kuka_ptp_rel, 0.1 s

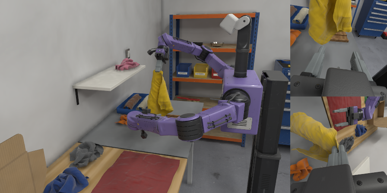R joints 124 45 84 91 -16 -88 -99, 499 -73 404, 6 64 -76, 7 76 65, 3. L joints 91 59 76 97 9 -71 -78, 482 105 192, -17 -95 -26, -98 18 0, 59. Torso joints 715. Base. Camera 148 1323 732, 28 -90 -32, -96 -29 -3

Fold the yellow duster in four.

R: GRIP(3.3)
